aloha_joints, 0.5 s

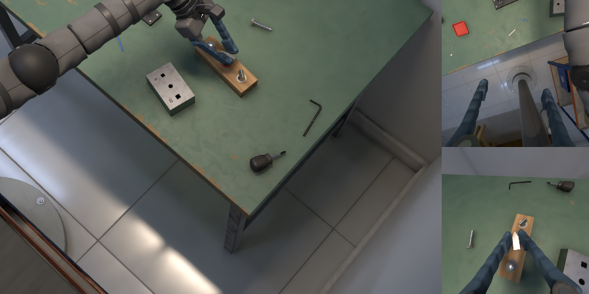R joints 64 -6 27 33 92 91 40, 759 -409 73, 19 -59 -79, -95 -30 0, 14. L joints 117 14 -97 103 -96 101 -155, 415 -31 303, 0 0 -100, -50 -87 0, 124. Camera 176 -845 1304, 30 22 -93, 66 -75 3
[2.038, 0.242, -1.701, 1.805, -1.673, 1.757, -2.699, 1.00, 1.113, -0.096, 0.476, 0.573, 1.606, 1.580, 0.691, 0.11]

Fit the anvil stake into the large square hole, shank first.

[2.038, 0.242, -1.701, 1.805, -1.673, 1.757, -2.698, 1.00, 1.030, -0.207, 0.475, 0.953, 1.331, 1.997, 0.518, 0.00]
